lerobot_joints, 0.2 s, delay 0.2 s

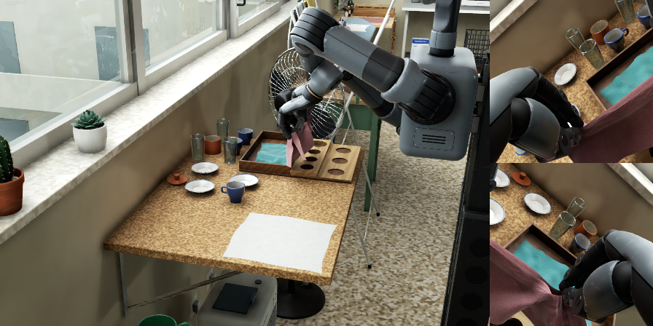R joints 2 34 -5 143 28 -99 29, 457 -243 168, -1 3 -100, 100 8 -1, 0, tips 17 46 120, 24 56 125, 6 55 124, -13 48 121. L joints 117 35 -102 108 -106 63 -77, 455 -81 168, 0 -3 -100, -100 4 0, 0, tips 16 -43 121, 24 -55 124, 6 -56 124, -13 -50 121. Torso joints 735. Base. Camera 91 1618 794, 27 -88 -39, -96 -29 0
{"right_j1.pos": 2.2, "right_j2.pos": 34.1, "right_j3.pos": -5.1, "right_j4.pos": 143.4, "right_j5.pos": 27.8, "right_j6.pos": -99.2, "right_j7.pos": 28.7, "right_grip.pos": 0, "right_thumb_x.pos": 17.0, "right_thumb_y.pos": 46.4, "right_thumb_z.pos": 120.4, "right_index_x.pos": 24.3, "right_index_y.pos": 55.9, "right_index_z.pos": 125.4, "right_middle_x.pos": 5.6, "right_middle_y.pos": 54.6, "right_middle_z.pos": 124.2, "right_ring_x.pos": -12.7, "right_ring_y.pos": 48.2, "right_ring_z.pos": 121.2, "left_j1.pos": 117.0, "left_j2.pos": 35.2, "left_j3.pos": -101.7, "left_j4.pos": 108.0, "left_j5.pos": -106.3, "left_j6.pos": 62.8, "left_j7.pos": -77.1, "left_grip.pos": 0, "left_thumb_x.pos": 16.1, "left_thumb_y.pos": -42.8, "left_thumb_z.pos": 121.0, "left_index_x.pos": 24.2, "left_index_y.pos": -55.3, "left_index_z.pos": 124.3, "left_middle_x.pos": 5.6, "left_middle_y.pos": -56.2, "left_middle_z.pos": 123.9, "left_ring_x.pos": -12.9, "left_ring_y.pos": -50.4, "left_ring_z.pos": 120.8, "t1.pos": 734.8, "forward.pos": 0.0, "left.pos": 0.0, "turn_left.pos": 0.0}

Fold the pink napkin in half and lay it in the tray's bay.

{"right_j1.pos": -2.2, "right_j2.pos": 34.4, "right_j3.pos": 3.8, "right_j4.pos": 142.4, "right_j5.pos": 33.0, "right_j6.pos": -97.0, "right_j7.pos": 22.3, "right_grip.pos": 0, "right_thumb_x.pos": 20.7, "right_thumb_y.pos": 69.2, "right_thumb_z.pos": 108.3, "right_index_x.pos": 22.3, "right_index_y.pos": 34.8, "right_index_z.pos": 115.6, "right_middle_x.pos": 5.6, "right_middle_y.pos": 45.8, "right_middle_z.pos": 119.9, "right_ring_x.pos": -12.8, "right_ring_y.pos": 48.5, "right_ring_z.pos": 121.2, "left_j1.pos": 116.7, "left_j2.pos": 26.8, "left_j3.pos": -99.3, "left_j4.pos": 101.0, "left_j5.pos": -104.9, "left_j6.pos": 64.9, "left_j7.pos": -76.3, "left_grip.pos": 0, "left_thumb_x.pos": 21.0, "left_thumb_y.pos": -67.0, "left_thumb_z.pos": 108.7, "left_index_x.pos": 23.3, "left_index_y.pos": -37.8, "left_index_z.pos": 116.6, "left_middle_x.pos": 5.6, "left_middle_y.pos": -47.3, "left_middle_z.pos": 119.8, "left_ring_x.pos": -13.0, "left_ring_y.pos": -50.3, "left_ring_z.pos": 120.8, "t1.pos": 734.8, "forward.pos": 0.0, "left.pos": 0.0, "turn_left.pos": 0.0}
